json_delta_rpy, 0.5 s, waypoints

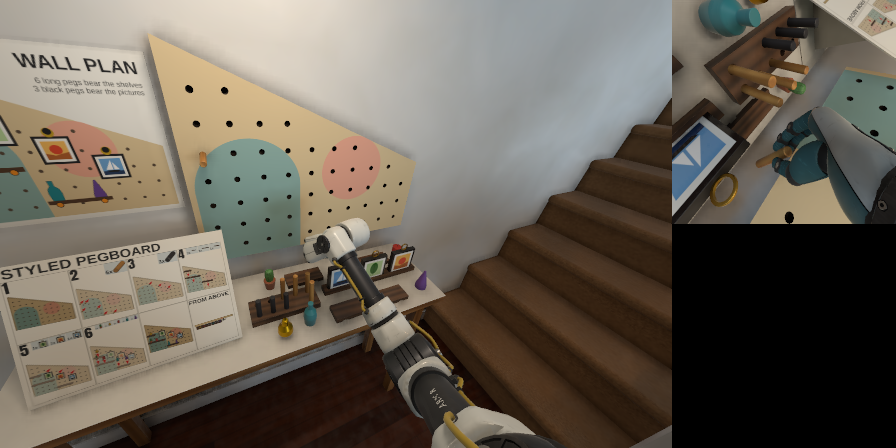R 628 -460 132, 57 -52 -63, 42 85 -32, 6, tips 15 35 124, 24 56 126, 6 56 125, -10 43 56, -22 42 51. Base. Head -40 26. Camera 124 -63 647, 63 -57 -52, -64 -77 8

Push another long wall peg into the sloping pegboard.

{"arm": {"position": {"x": -46.2, "y": -66.1, "z": 45.8}, "rotation": {"roll": -29.5, "pitch": 0.0, "yaw": 20.0}, "grip": 0.00, "thumb": {"thumb_x": 1.9, "thumb_y": 13.0, "thumb_z": -4.1}, "index": {"index_x": -1.9, "index_y": -7.8, "index_z": -2.3}, "middle": {"middle_x": -0.2, "middle_y": -4.9, "middle_z": -2.1}, "ring": {"ring_x": -0.1, "ring_y": 0.3, "ring_z": -0.2}, "little": {"little_x": 0.6, "little_y": -0.8, "little_z": 0.7}}, "base": {"forward": 0.0, "left": -0.1, "turn_left": 0.0}}
